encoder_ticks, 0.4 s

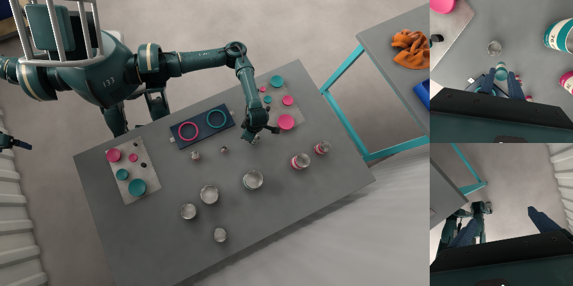R joints 24 120 -24 130 -67 75 -156, 281 -399 168, 0 0 -100, 0 -100 0, 110. L joints 108 102 -97 97 -92 101 -129, 302 577 138, 0 0 -100, 82 -57 0, 28. Torso joints 330. Base. Camera 590 399 1146, -25 3 -97, 9 100 0
2320,3410,1769,3523,1284,2901,275,110,3272,3204,949,3157,1002,3196,584,28,330,0,0,2048

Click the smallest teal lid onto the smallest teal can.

2320,3410,1769,3523,1284,2901,275,110,3253,3193,960,3058,984,3182,554,0,330,0,0,2048
